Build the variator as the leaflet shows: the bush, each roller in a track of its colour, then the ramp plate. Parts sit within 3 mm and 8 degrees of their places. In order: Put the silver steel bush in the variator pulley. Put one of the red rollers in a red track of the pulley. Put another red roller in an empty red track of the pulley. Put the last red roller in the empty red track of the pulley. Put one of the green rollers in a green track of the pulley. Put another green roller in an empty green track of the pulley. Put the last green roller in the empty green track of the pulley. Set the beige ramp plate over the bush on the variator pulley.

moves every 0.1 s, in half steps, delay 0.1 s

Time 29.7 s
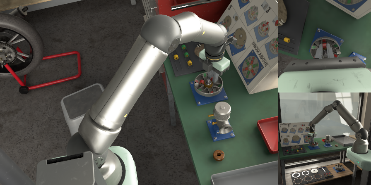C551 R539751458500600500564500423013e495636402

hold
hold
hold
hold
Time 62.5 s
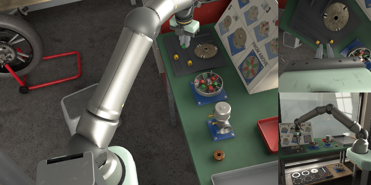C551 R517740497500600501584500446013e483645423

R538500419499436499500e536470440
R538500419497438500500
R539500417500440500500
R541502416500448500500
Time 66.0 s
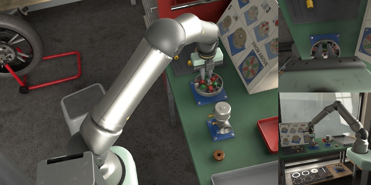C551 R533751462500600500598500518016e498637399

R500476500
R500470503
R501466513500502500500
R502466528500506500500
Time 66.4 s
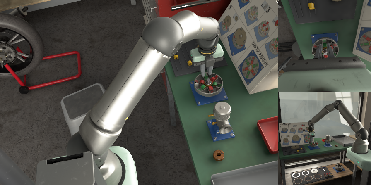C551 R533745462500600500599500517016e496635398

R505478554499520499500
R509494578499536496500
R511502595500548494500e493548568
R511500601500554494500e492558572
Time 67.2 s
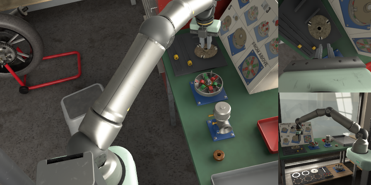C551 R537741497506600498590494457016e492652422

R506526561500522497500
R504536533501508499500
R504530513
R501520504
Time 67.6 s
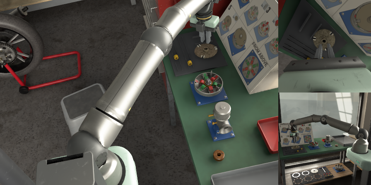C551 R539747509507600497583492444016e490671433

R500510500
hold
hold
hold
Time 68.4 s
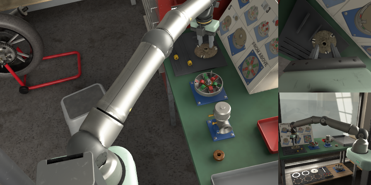C551 R539753509507600497583492444040e490674434

R500534500
R500526500
R500514500
R500504500
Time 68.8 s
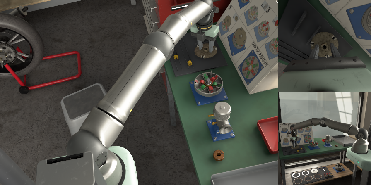C551 R539759508507600497583492444040e491678435

hold
hold
R500500500500502500460
hold
hold
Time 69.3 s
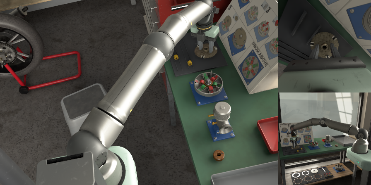C551 R539759509507600497582492444026e491678435

hold
R499498501
R499494501
R500486500
R500476500
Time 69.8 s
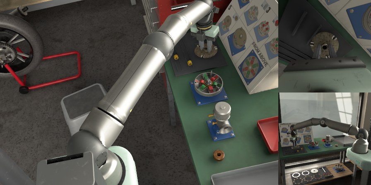C551 R539759509507600497582492444025e491678435

R499466499
R500444494500502500500
R500428486501508499500
R496430462503524500500
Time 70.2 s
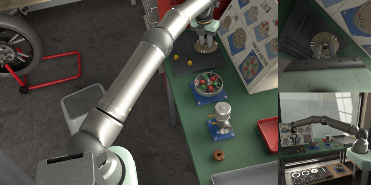C551 R539749508508600497581492442025e490673434

R495448435503540500500
R496470415504550499500
R492486405506556500500e492404438
R493494401506558500500
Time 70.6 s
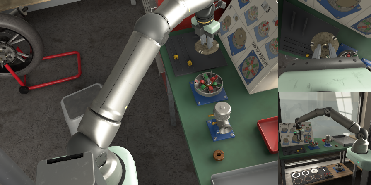C551 R538740493508600498559494420025e488652424

R494498399506558500500
R492498402506558500500
R492496402506556500500
R494496408503544500500
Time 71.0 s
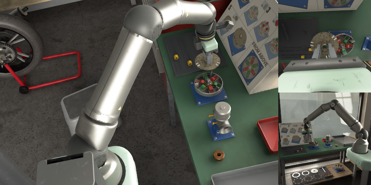C551 R536739471508600500519499402025e484635412

R494500419503530500500
R495506441500516500500
R498512460
R499516482
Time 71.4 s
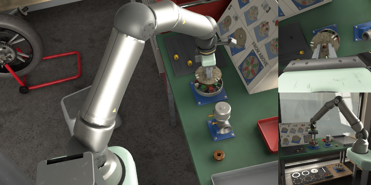C551 R535740455508600500499500400025e480626404

R500514494500500500500
R500508500
R500504500
hold
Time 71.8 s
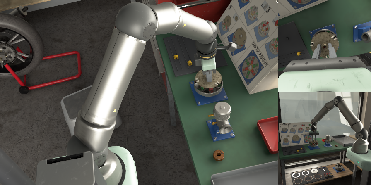C551 R535743454508600500499500400025e481627404

hold
hold
R500502500500502500500
R500504500
R500508500500502500500
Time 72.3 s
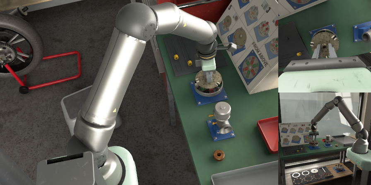C551 R535743454508600500498500400025e481627404

R500510500
R500510500
R500508500
R500508500
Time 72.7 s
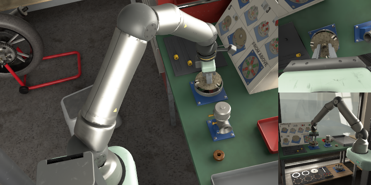C551 R535745454508600500498500400025e482628405

R500510500
R500510500
R500508500
R500504500
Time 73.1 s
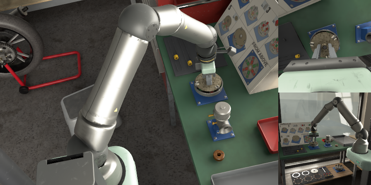C551 R535747454508600500498500400025e482629405

hold
R500500500
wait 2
R500500500500502500525
hold
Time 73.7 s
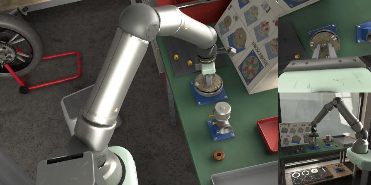C551 R535748454508600500497500400025e483629406

hold
hold
R500496500
R500488500
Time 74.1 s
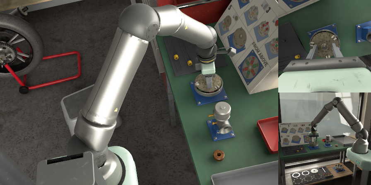C551 R535748454508600500497500400050e483629406

R500474500
R500458500e493482479
R494440494e485472470
R486424486
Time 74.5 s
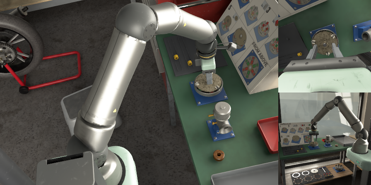C551 R535741454508600500497500400050e481627403

R476424478
R472436471
R475456474
R480474483
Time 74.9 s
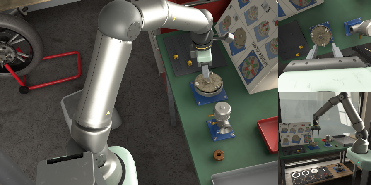C551 R530725449509600500497501400050e473618395

R490488493
R496494496
hold
hold
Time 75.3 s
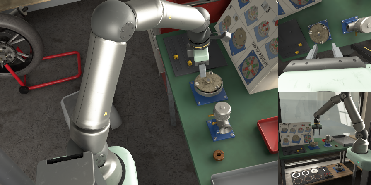C551 R528723447508600500497500400050e470615392

hold
hold
hold
hold
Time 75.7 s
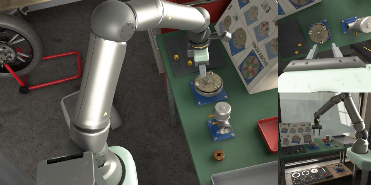C551 R528723447508600500497500400050e470615392

hold
hold
hold
hold
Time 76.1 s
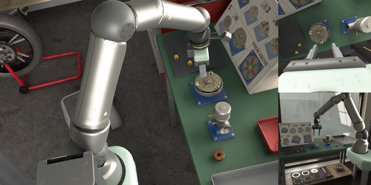C551 R528723447508600500497500400050e470615392

done
